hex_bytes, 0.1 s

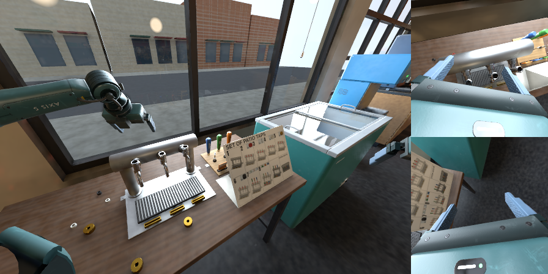R 512 248 255, 30 85 42, 82 0 -58, 110. L -264 240 471, -5 84 54, 100 1 7, 110. Base. Head 15 30. Camera 606, 0 51 86, 100 0 0

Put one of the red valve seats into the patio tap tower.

80080080080080080000080080080080080080000078688B800800800
